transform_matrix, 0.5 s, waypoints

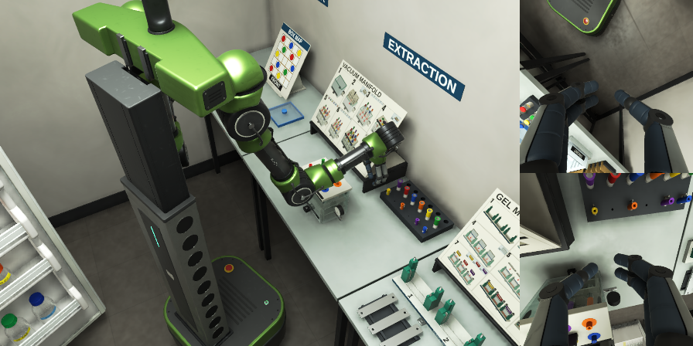R 537 -366 958, -5 -13 -99, -34 -93 14, 23, tips 0 -21 146, 12 19 146, -12 19 147. L 203 482 946, 7 -12 -99, -50 86 -14, 22, tips 0 20 146, 12 -19 146, -12 -18 146. Base. Camera -482 -950 2148, 45 54 -71, 72 -69 -7
right matrix: 0.938 -0.341 -0.053 0.537 -0.345 -0.929 -0.131 -0.366 -0.005 0.142 -0.990 0.958; gripper: 0.023; thumb: 0.000 -0.021 0.146; index: 0.012 0.019 0.146; middle: -0.012 0.019 0.147
left matrix: -0.865 -0.498 0.069 0.203 -0.503 0.856 -0.118 0.482 -0.001 -0.137 -0.991 0.946; gripper: 0.022; thumb: 0.000 0.020 0.146; index: 0.012 -0.019 0.146; middle: -0.012 -0.018 0.146
base: 0.000 0.000 0.000

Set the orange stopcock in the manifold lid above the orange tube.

right matrix: 0.983 0.180 0.032 0.591 0.183 -0.968 -0.174 -0.469 0.000 0.177 -0.984 0.891
left matrix: -0.865 -0.498 0.069 0.203 -0.503 0.856 -0.118 0.481 -0.001 -0.136 -0.991 0.946; middle: -0.012 -0.019 0.146
